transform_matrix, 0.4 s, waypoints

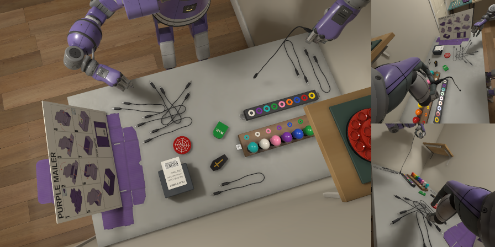R 237 -315 141, 27 45 -85, 65 57 50, 12, tips 15 28 124, 15 66 126, 6 44 75, -10 40 66. L 372 283 450, -18 4 -98, -64 75 15, 0, tips 19 -35 106, 20 -55 108, 6 -46 63, -10 -43 56. Base. Camera 696 -214 1181, -22 7 -97, 28 96 1
right matrix: -0.713 0.649 0.266 0.237 0.687 0.570 0.450 -0.315 0.140 0.504 -0.852 0.141; gripper: 0.012; thumb: 0.015 0.028 0.124; index: 0.015 0.066 0.126; middle: 0.006 0.044 0.075; ring: -0.010 0.040 0.066
left matrix: -0.748 -0.639 -0.180 0.372 -0.655 0.755 0.040 0.283 0.110 0.148 -0.983 0.450; gripper: 0.000; thumb: 0.019 -0.035 0.106; index: 0.020 -0.055 0.108; middle: 0.006 -0.046 0.063; ring: -0.010 -0.043 0.056
base: 0.000 0.000 0.000

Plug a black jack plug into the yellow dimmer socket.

right matrix: -0.713 0.649 0.267 0.237 0.687 0.569 0.451 -0.316 0.141 0.505 -0.852 0.141; index: 0.015 0.066 0.125
left matrix: -0.748 -0.639 -0.180 0.372 -0.655 0.755 0.042 0.282 0.109 0.150 -0.983 0.451; thumb: 0.020 -0.044 0.101; index: 0.021 -0.047 0.103
base: 0.000 -0.001 -0.001
